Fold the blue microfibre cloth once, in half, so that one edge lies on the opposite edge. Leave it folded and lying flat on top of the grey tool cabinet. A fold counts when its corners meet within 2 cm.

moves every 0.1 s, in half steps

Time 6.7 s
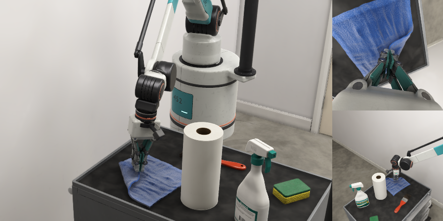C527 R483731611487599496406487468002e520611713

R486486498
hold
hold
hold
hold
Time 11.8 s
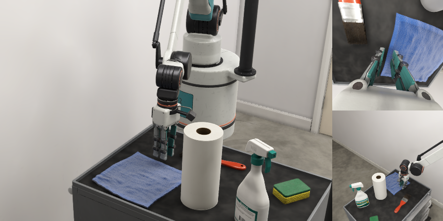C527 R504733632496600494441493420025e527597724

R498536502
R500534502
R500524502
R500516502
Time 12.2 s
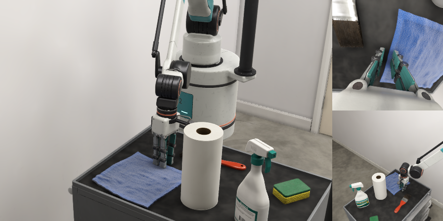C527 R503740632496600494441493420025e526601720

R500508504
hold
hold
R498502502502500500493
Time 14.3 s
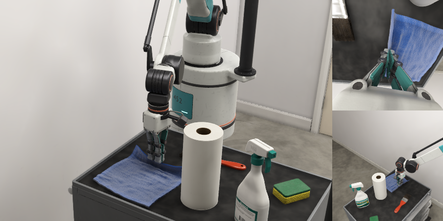C527 R498732624498600497440496420002e523604718

R450490435504500496500
R450496435502502496500
R450496437502502498500
R450498437502500498500
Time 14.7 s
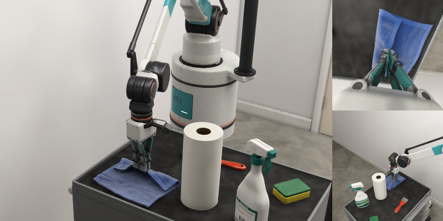C527 R485730607501600501439502420002e517617710

R452504437502500498500
R454512439502500498500
R461518449502500498500
R467520459502502498500
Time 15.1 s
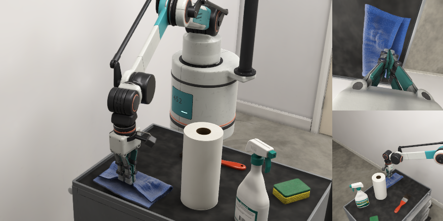C527 R475733593503600505440506420002e511638702

R477516473
R486512484500500498500
R494504494
hold
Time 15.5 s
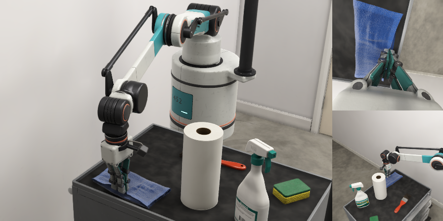C527 R471736588505600506439507421002e509652698

hold
hold
R500498504500500500514
hold
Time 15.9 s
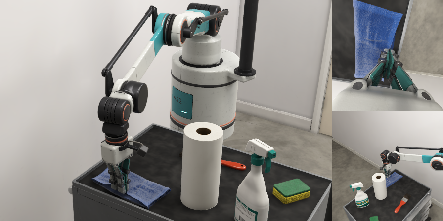C527 R471736589504600505439507421002e509651698

hold
hold
R500492504500500500526
R500474504
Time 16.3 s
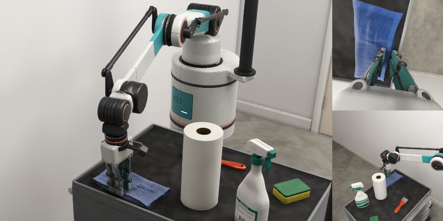C527 R471736589504600505439507421027e509651698

R496452508500500500540
R491430520500500500525
R485414534500500500540
R479410547
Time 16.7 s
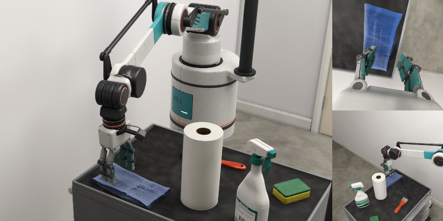C527 R469723592504600506439507421079e509639702

R475418551498500500540
R479436543500500500526
R485454532
R493476518
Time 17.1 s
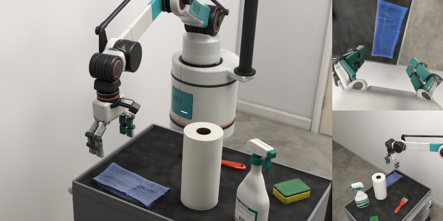C527 R465709600504600505439507421120e508624709

hold
hold
hold
hold
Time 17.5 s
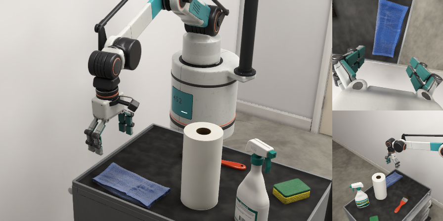C527 R464708602504600506439507421120e508624709

hold
R500496504
hold
hold
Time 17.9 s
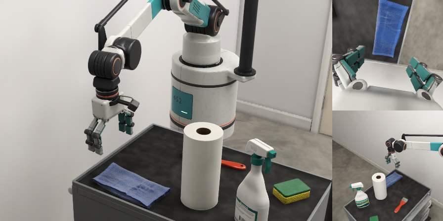C527 R464708602504600506439507421120e508624709

done
